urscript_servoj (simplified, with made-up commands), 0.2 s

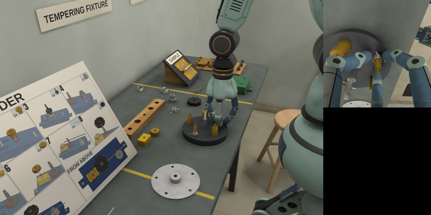R joints -8 12 145 6 17 -155, 255 54 888, -3 5 -100, -92 39 5, 22, tips 0 -19 146, 17 9 146, -16 9 146. Torso joints 276. Base. Camera 78 790 1357, 40 -77 -49, -90 -44 -4
servoj([-0.1476, 0.2044, 2.5289, 0.1120, 0.2949, -2.6999])
rq_move(216)
set_thumb([0.000, -0.019, 0.146])
set_index([0.017, 0.009, 0.146])
set_middle([-0.016, 0.009, 0.146])
set_torso([0.276])
set_base([0.000, 0.000, 0.0000])

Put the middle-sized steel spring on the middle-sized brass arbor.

servoj([-0.1455, 0.1345, 2.5237, 0.0909, 0.3693, -2.6799])
rq_move(202)
set_thumb([0.000, -0.025, 0.147])
set_index([0.022, 0.012, 0.147])
set_middle([-0.021, 0.012, 0.147])
